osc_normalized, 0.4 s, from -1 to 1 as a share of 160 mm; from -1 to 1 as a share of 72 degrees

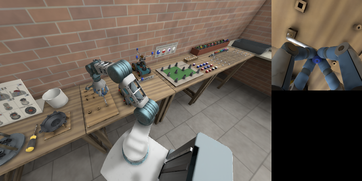R 544 -165 943, -4 3 -100, 69 -72 -5, 11, tips 0 -15 155, 15 0 156, 0 15 156, -15 0 156. Base. Head -54 46. Camera -12 98 1555, 40 -56 -72, -81 -59 0

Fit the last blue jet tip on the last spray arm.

[-0.054, -0.226, 0.431, -0.006, -0.006, -0.013, 1.00, 0.000, 0.000, 0.000, 0.000, 0.000, 0.000, 0.000, -0.006, 0.000, 0.005, 0.000, -0.006, 0.000, 0.000, 0.000, 0.000, 0.000]
